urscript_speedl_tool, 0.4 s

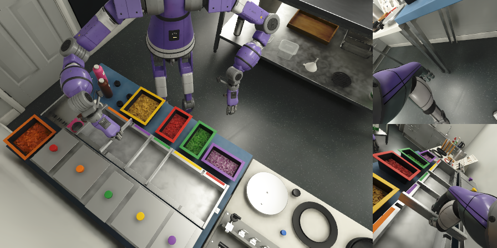R -287 918 403, -3 100 1, 83 4 -56, 3, tips 16 39 123, 24 57 124, 6 56 124, -10 43 56. L 282 1144 715, -5 97 24, -18 -25 95, 96, tips 15 12 123, 21 -106 124, 4 -106 125, -13 -107 122. Base. Camera 1894, 3 89 45, 100 -3 0

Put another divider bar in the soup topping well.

speedl(in_tool([0.000, 0.004, 0.031, 0.01, -0.01, 0.00]), a=5) # right
rq_move(255) # right
set_thumb([0.000, 0.000, 0.000]) # right
set_index([0.000, 0.000, 0.000]) # right
set_middle([0.000, 0.000, 0.000]) # right
set_ring([0.000, 0.000, 0.000]) # right
speedl(in_tool([0.000, 0.000, 0.000, 0.00, 0.00, 0.00]), a=5) # left
rq_move(0) # left
set_thumb([0.000, 0.000, 0.000]) # left
set_index([0.000, 0.000, 0.000]) # left
set_middle([0.000, 0.000, 0.000]) # left
set_ring([0.000, 0.000, 0.000]) # left
set_base([0.000, 0.000, 0.000])
